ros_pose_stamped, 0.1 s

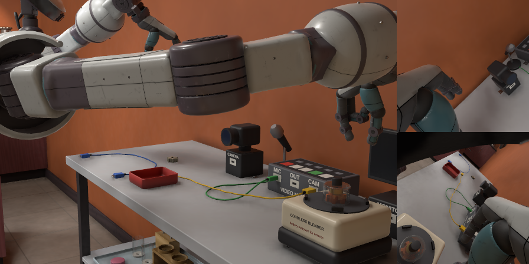R 682 -612 256, 14 -1 -99, 2 100 -1, 22, tips 22 28 153, 22 88 155, 8 54 93. L 631 171 377, 3 9 -100, -98 21 -1, 119, tips 22 14 152, 30 -130 154, 6 -130 154. Base. Camera -203 -1279 462, 55 81 -19, 83 -56 0
right_pose: {position: {x: 0.6824, y: -0.6124, z: 0.2564}, orientation: {x: 0.011, y: 0.997, z: -0.004, w: 0.071}}
right_gripper: {position: 0.0223}
right_thumb: {thumb_x: 0.0216, thumb_y: 0.0283, thumb_z: 0.1528}
right_index: {index_x: 0.0225, index_y: 0.0878, index_z: 0.1551}
right_middle: {middle_x: 0.0084, middle_y: 0.0541, middle_z: 0.0930}
left_pose: {position: {x: 0.6313, y: 0.1709, z: 0.3770}, orientation: {x: -0.630, y: 0.775, z: 0.027, w: 0.039}}
left_gripper: {position: 0.1190}
left_thumb: {thumb_x: 0.0215, thumb_y: 0.0136, thumb_z: 0.1519}
left_index: {index_x: 0.0299, index_y: -0.1296, index_z: 0.1536}
left_middle: {middle_x: 0.0058, middle_y: -0.1301, middle_z: 0.1545}
base: {forward: 0.0000, left: 0.0000, turn_left: 0.000}

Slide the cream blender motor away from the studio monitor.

right_pose: {position: {x: 0.7033, y: -0.6199, z: 0.2115}, orientation: {x: 0.011, y: 0.999, z: -0.002, w: 0.038}}
right_gripper: {position: 0.0295}
right_thumb: {thumb_x: 0.0215, thumb_y: 0.0230, thumb_z: 0.1534}
right_index: {index_x: 0.0215, index_y: 0.0927, index_z: 0.1550}
right_middle: {middle_x: 0.0080, middle_y: 0.0542, middle_z: 0.0923}
left_pose: {position: {x: 0.6320, y: 0.1706, z: 0.3768}, orientation: {x: -0.630, y: 0.775, z: 0.027, w: 0.039}}
base: {forward: -0.0001, left: 0.0002, turn_left: 0.000}
